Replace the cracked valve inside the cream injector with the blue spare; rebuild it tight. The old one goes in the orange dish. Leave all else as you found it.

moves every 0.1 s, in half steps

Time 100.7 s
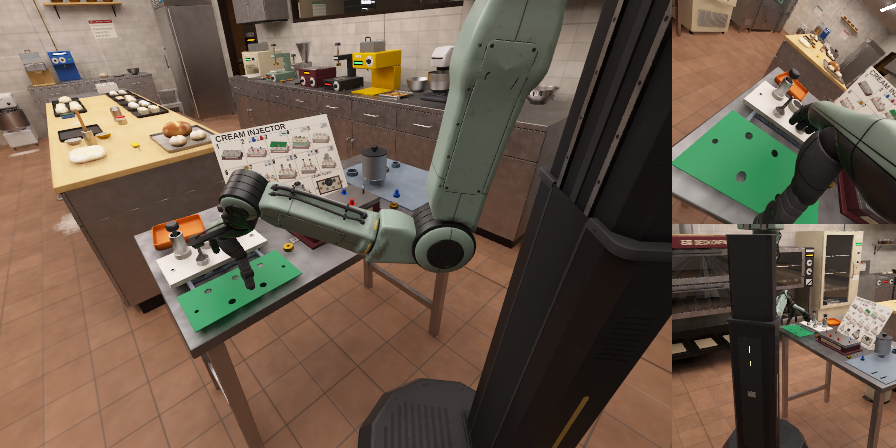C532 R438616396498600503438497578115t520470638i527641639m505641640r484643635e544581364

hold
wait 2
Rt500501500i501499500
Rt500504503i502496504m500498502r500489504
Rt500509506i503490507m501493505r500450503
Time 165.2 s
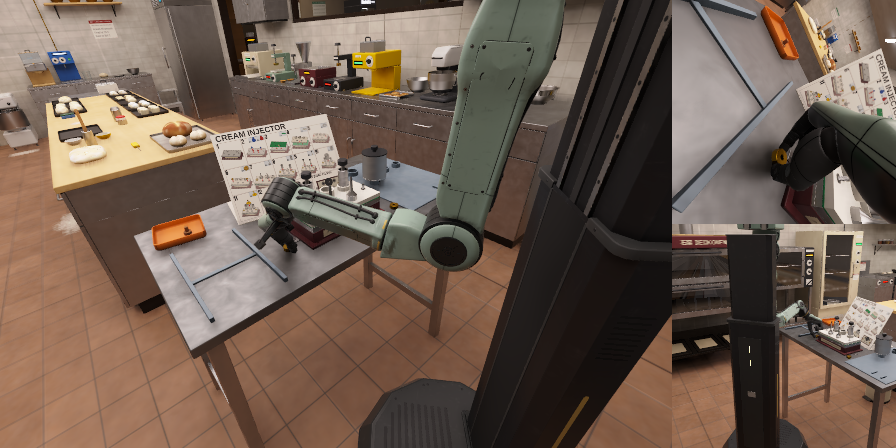C532 R463631435527593526431499573011t519534648i521576650m508552586r487548576e550582365

R500500500m500500496r500500497
R500494500m500500496r500500497
R500484500t501509498i501491498m500500496r500501497
R500474500t501505499i501495499m500500496r500501497
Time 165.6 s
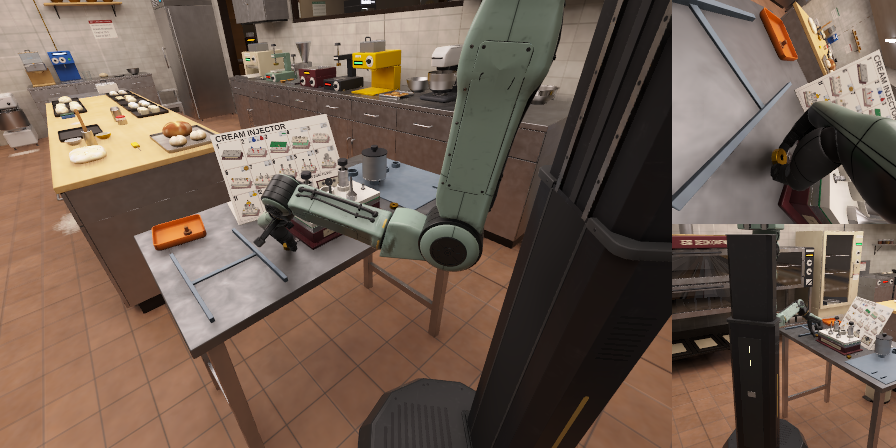C532 R463629434527593526431500573011t519534648i521576650m508553580r487549572e550582365

R500464500r500501497
R500454500t501506499i501493498m500501498r500501498
R500446500t501508498i501491498m500501498r500501498
R500436500t500510498i501490498r500501498
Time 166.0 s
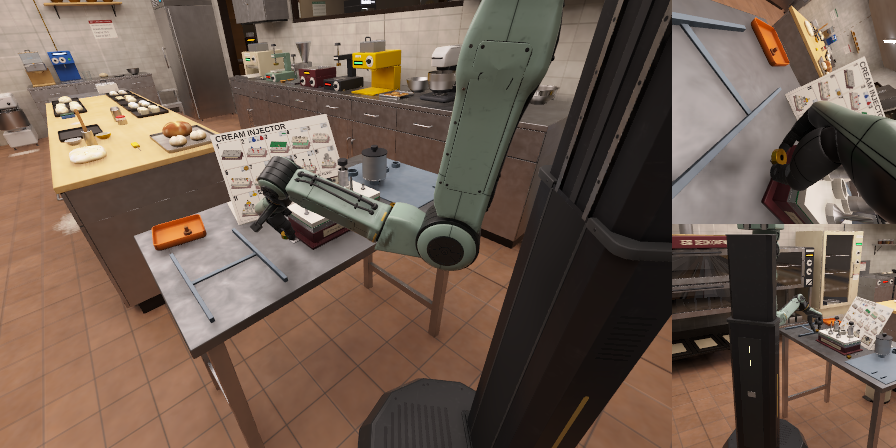C532 R463618434527593526431499573012t520534649i521576650m508554577r487550569e549582365

R504428507t501511497i502489497m500500498r500501498
R517426522t501512497i502488496
R531438538t501513497i502487496
R542464550
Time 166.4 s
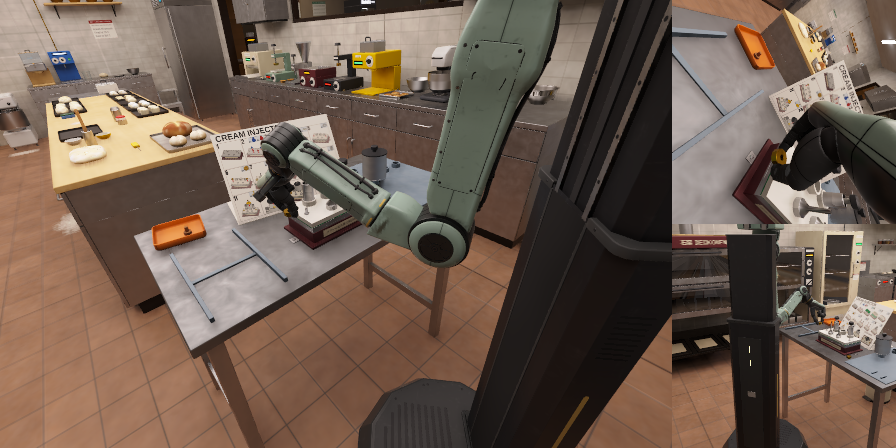C532 R467604439527593526431499573012t520534648i521575650m508554576r487551568e546582367

R546486552
R540496546m500501500
R532502537
R522510527
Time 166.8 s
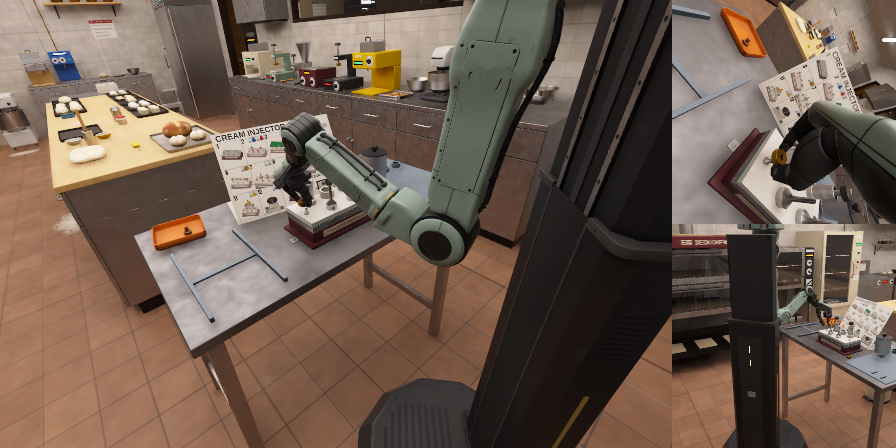C532 R476603450527593526431500573012t519534649i521575650m508554576r487551568e548582368

R514514517
hold
hold
hold
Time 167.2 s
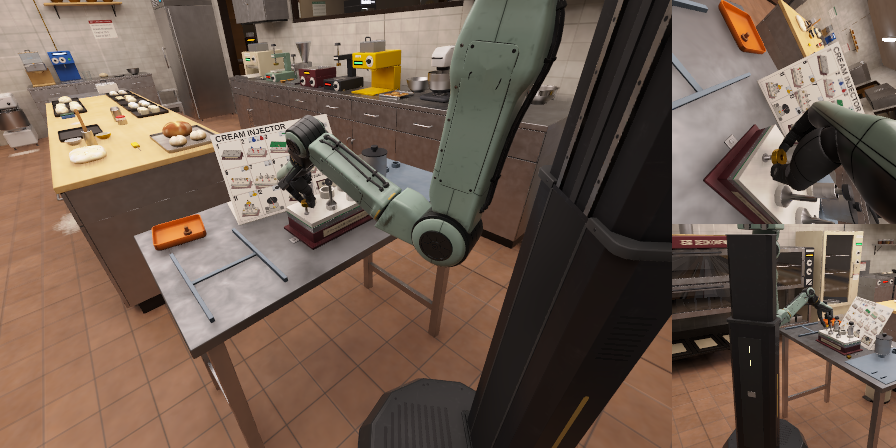C532 R478605451527593526431500573012t519534649i521575650m508554576r487551568e548582368

hold
R498502501
R499504503
R499504503
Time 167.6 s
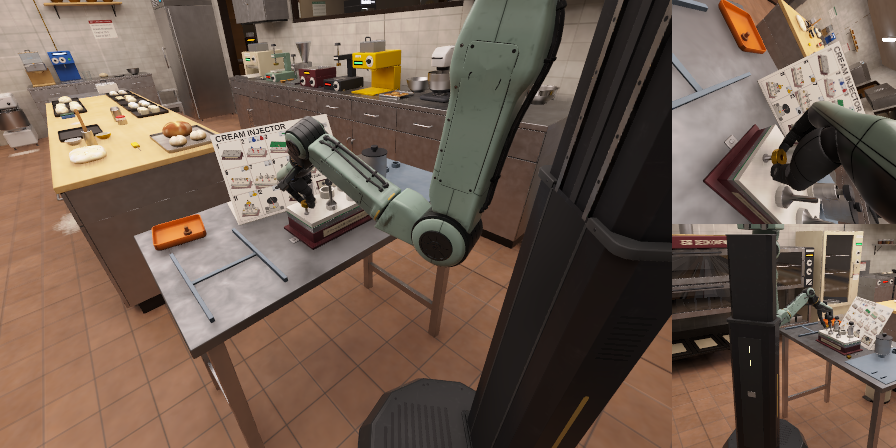C532 R478605452527593526431500573012t519534649i521575650m508554576r487551568e548582368

R498506501
R497508499
R500510500
R500512500
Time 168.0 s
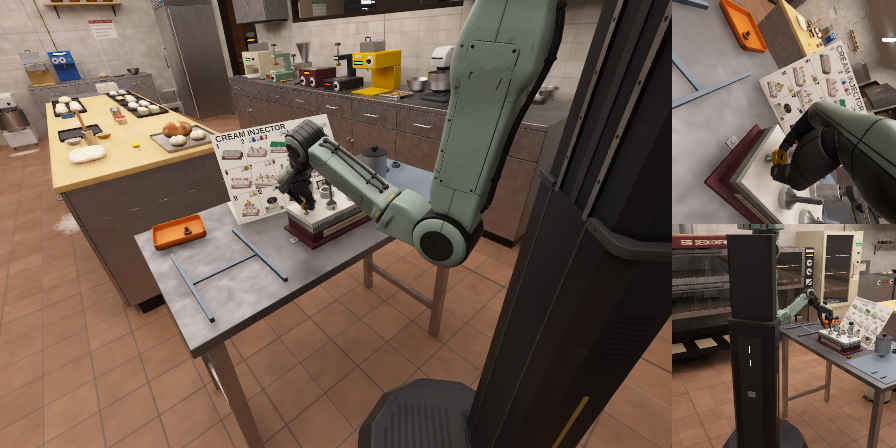C532 R477607452527593526431500573012t519534649i521575650m508554576r487551568e549582367

R502512499
R500508500
R500506500
hold
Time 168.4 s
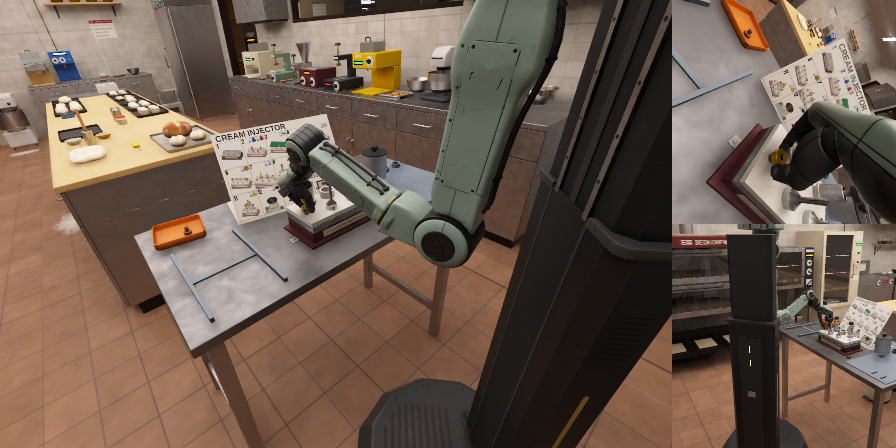C532 R477609452527593526431500573012t519534649i521576650m508554576r487551568e549582367

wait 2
Rt501506499i501494499
Rt500499500i500499500
Ri500501500
hold
Rt500499500
Ri500501500
Rt500495500i499505500m500500501r500500501
Rt500492500i498510499m500501504r500498506
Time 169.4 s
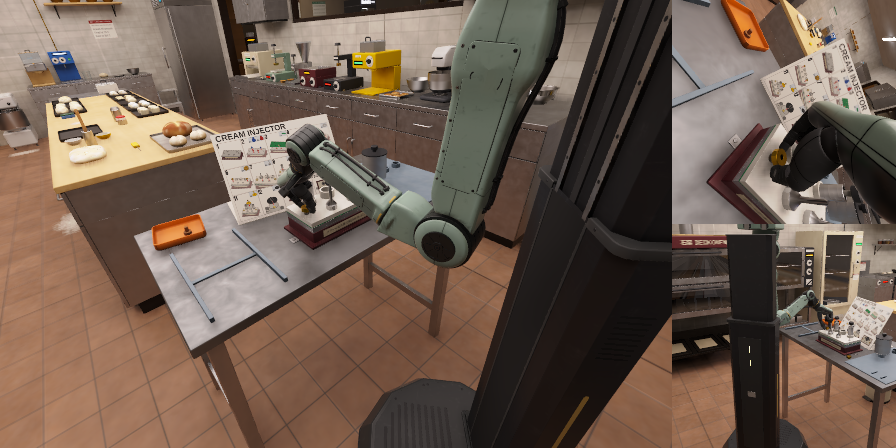C532 R477609452527593526431500573017t519531649i521579651m508554576r487551568e549582367

Rt500490500i499511499m500498508r500499506
Rt500490500i499511500m500500507r500499507
Rt500489500i500510500m500500507r500499506
Rt500489500i500510500m500499506r500499505
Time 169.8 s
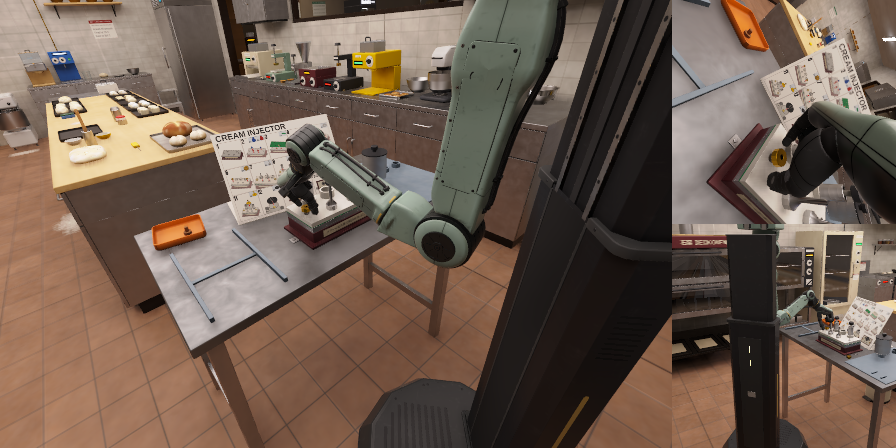C532 R477609452527593526431500573036t519518649i519593650m508554585r487549576e549582367

Rt500489500i500510500r500499503
Rt500494500
Rr500500501
hold
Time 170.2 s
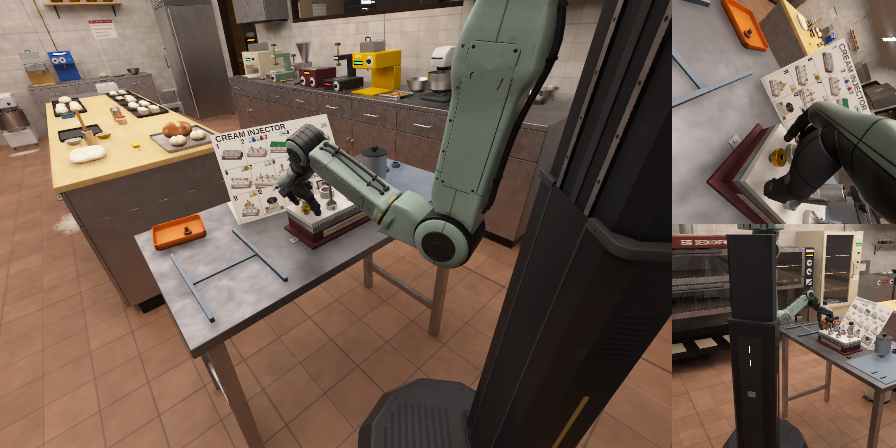C532 R477609452527593526431500573050t519509649i519603650m508552589r487548579e549582367

R504500495m500500501
R509500488
R512498484
R513496483
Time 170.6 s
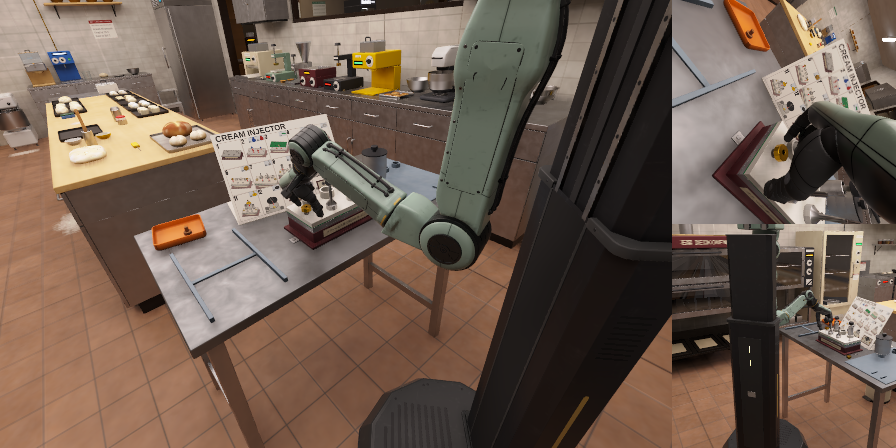C532 R479609449527593526431499573050t519509649i519603650m508552590r487549580e551582365

R534498483
R568500482
R573500479
R552500475499500498500i501495500
